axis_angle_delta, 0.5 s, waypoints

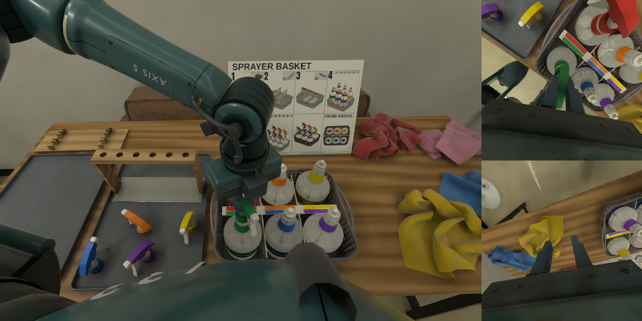R 331 -330 1055, 16 3 -99, -18 98 0, 34. L 325 74 1007, 0 0 -100, 67 -74 0, 14. Base. Head 15 48. Camera 105 20 1377, 65 17 -74, 26 -97 0

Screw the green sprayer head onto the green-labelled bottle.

right position: 0.0 0.0 0.0
left position: -0.2 0.1 -1.1; rotation: 0.01 0.02 1.00 33.2; gripper: 0.0
base: 0.0 0.0 0.0
